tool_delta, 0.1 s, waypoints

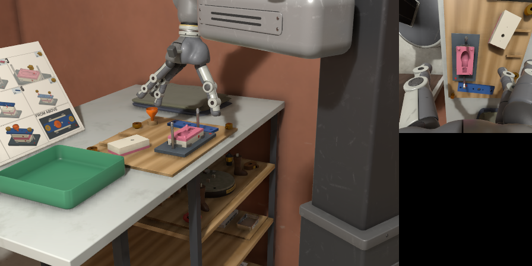R -46 346 1219, -10 99 -14, -87 -2 49, 152, tips 0 -90 176, 30 124 157, 0 88 178, -30 125 157. Base. Camera 470, -1 33 94, 100 3 0

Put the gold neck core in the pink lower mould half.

R496499498502501499495t500502501i500499501m500496501r500499501 B501500500
